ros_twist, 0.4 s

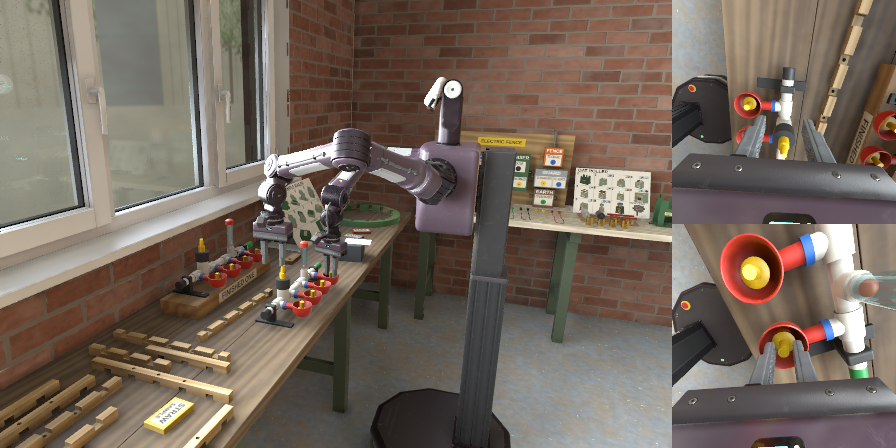R 435 39 67, 0 0 -100, 96 -28 0, 21. L 521 341 203, 0 0 -100, 100 -2 0, 45. Base. Camera -55 1563 692, 29 -92 -27, -95 -30 2

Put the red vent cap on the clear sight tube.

right_twist: {linear: {x: 0.001, y: 0.001, z: 0.107}, angular: {x: 0.00, y: 0.00, z: 0.00}}
right_gripper: {position: 0.021}
left_twist: {linear: {x: 0.000, y: 0.000, z: 0.000}, angular: {x: 0.00, y: 0.00, z: 0.00}}
left_gripper: {position: 0.045}
cmd_vel: {linear: {x: 0.000, y: 0.000}, angular: {z: 0.000}}
